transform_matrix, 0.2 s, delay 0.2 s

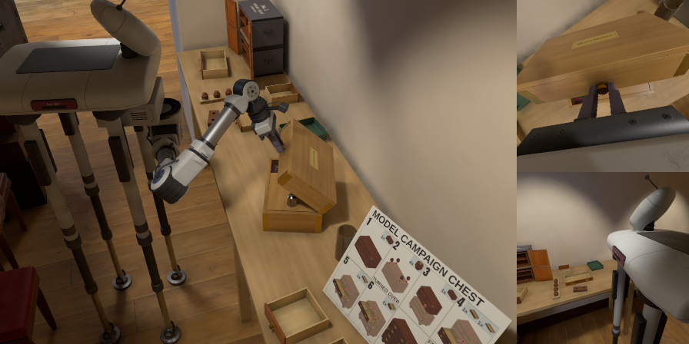R 633 -185 242, 44 -7 -89, -13 -99 1, 20. Base. Camera 528 -1423 1115, 2 79 -62, 100 -5 -3
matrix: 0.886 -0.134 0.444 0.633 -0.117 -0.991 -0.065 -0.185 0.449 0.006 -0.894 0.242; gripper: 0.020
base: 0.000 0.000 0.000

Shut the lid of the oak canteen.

matrix: 0.902 -0.129 0.411 0.586 -0.118 -0.992 -0.053 -0.176 0.415 0.000 -0.910 0.174; gripper: 0.000
